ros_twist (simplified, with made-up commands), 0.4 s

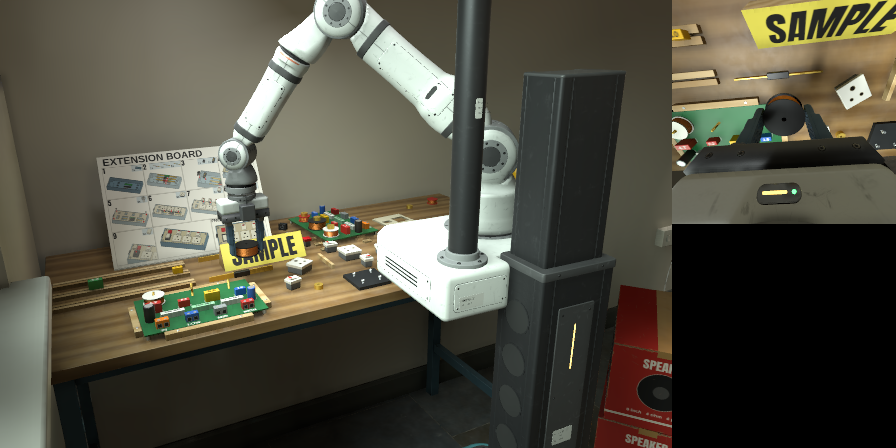R 362 441 87, 0 -1 -100, 5 -100 1, 56. Base. Camera -860 716 544, 88 -36 -31, -39 -92 -2

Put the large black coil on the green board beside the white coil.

twist: {linear: {x: -0.091, y: 0.234, z: -0.003}, angular: {x: 0.00, y: -0.02, z: 0.00}}
gripper: {position: 0.046}
cmd_vel: {linear: {x: 0.000, y: 0.000}, angular: {z: 0.000}}
